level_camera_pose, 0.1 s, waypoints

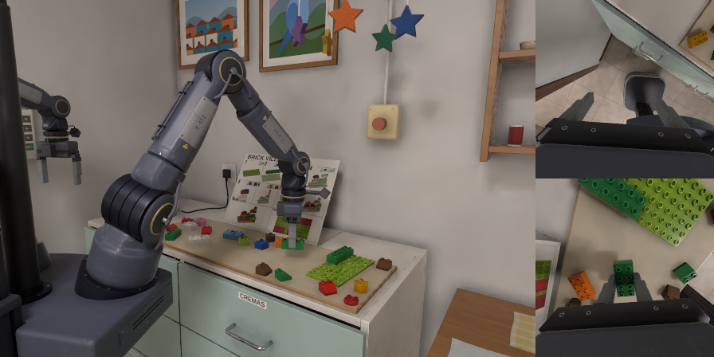R 72 339 934, 0 100 0, -13 0 -99, 30. L -646 188 1061, 0 100 0, 98 0 -21, 110. Base. Camera 400, 0 17 99, 100 0 0
R518585484500600500487500401030 L338547515500600500598500479110 B500500500

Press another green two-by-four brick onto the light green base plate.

R521584480500600500503500400000 L339547515500600500598500479110 B500500501
